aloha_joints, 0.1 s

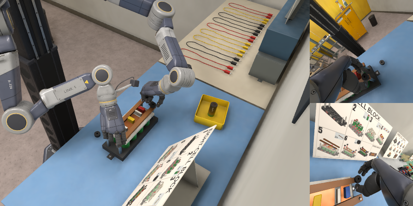R joints 29 29 -75 101 -9 -104 80, 458 -122 125, 0 0 -100, 79 -61 0, 31, tips 15 24 124, 24 70 125, 6 70 125, -10 40 66, -21 40 59. L joints 10 72 -91 48 100 -107 -141, 461 97 126, -1 0 -100, 100 -2 -1, 31, tips 16 -23 124, 24 -70 125, 6 -70 125, -10 -40 66, -21 -40 59. Torso joints 721. Base. Camera 830 -519 889, -34 59 -73, 83 55 5
[0.178, 1.251, -1.591, 0.830, 1.745, -1.860, -2.462, 0.33, 0.016, -0.023, 0.124, 0.024, -0.070, 0.125, 0.006, -0.070, 0.125, -0.010, -0.040, 0.066, -0.021, -0.040, 0.059, 0.506, 0.510, -1.303, 1.769, -0.155, -1.817, 1.398, 0.33, 0.015, 0.024, 0.124, 0.024, 0.070, 0.125, 0.006, 0.070, 0.125, -0.010, 0.040, 0.066, -0.021, 0.040, 0.059, 0.721, 0.000, 0.000, 0.000]

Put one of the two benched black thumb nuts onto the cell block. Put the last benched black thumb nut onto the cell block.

[0.226, 1.253, -1.574, 0.881, 1.765, -1.855, -2.380, 0.33, 0.016, -0.024, 0.124, 0.024, -0.070, 0.125, 0.006, -0.070, 0.125, -0.010, -0.040, 0.066, -0.022, -0.039, 0.060, 0.686, 0.502, -1.441, 1.880, -0.106, -1.707, 1.203, 0.33, 0.015, 0.023, 0.124, 0.024, 0.071, 0.125, 0.006, 0.070, 0.125, -0.010, 0.040, 0.066, -0.021, 0.039, 0.060, 0.722, 0.000, 0.000, 0.000]
